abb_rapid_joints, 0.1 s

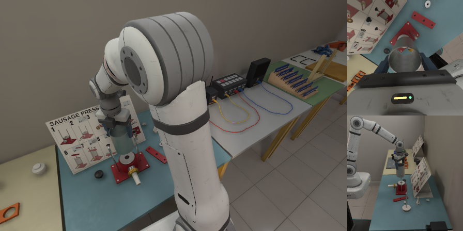R joints -15 13 113 0 53 50, 494 119 273, 0 0 -100, -56 -83 0, 80. Torso joints 537. Base. Camera -1 114 775, 66 -32 -67, -44 -90 0
MoveAbsJ [-15.3,13.4,113.3,0.2,53.1,49.6], vmax, fine, tool0;
g_MoveTo 79.9;
Set_torso [537.0];
Set_base [0.0,0.0,0.0];

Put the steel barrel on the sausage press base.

MoveAbsJ [-15.2,17.3,116.5,0.2,46.1,49.4], vmax, fine, tool0;
g_MoveTo 70.0;
Set_base [-0.2,0.0,0.0];
